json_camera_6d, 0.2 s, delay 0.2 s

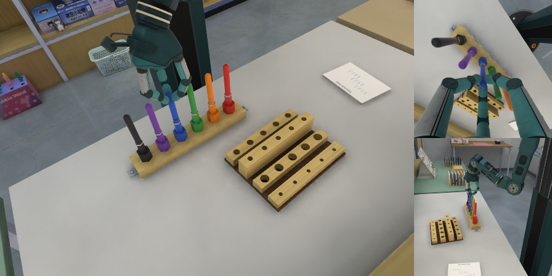R -82 -93 579, 12 63 77, 64 -64 43, 8, tips 0 -13 151, 11 6 152, -11 6 151. Camera 546, -11 -63 -77
{"arm": {"position": [-0.082, -0.093, 0.579], "rotation": [-0.757, -0.442, 0.481, 0.643, -0.635, 0.427], "gripper": 0.008, "thumb": [0.000, -0.013, 0.151], "index": [0.011, 0.006, 0.152], "middle": [-0.011, 0.006, 0.151]}}

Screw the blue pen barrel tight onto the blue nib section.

{"arm": {"position": [-0.082, -0.093, 0.578], "rotation": [-0.066, -0.761, 0.646, 0.991, -0.125, -0.047], "gripper": 0.000, "thumb": [0.000, -0.007, 0.148], "index": [0.003, 0.001, 0.146], "middle": [-0.003, 0.001, 0.146]}}
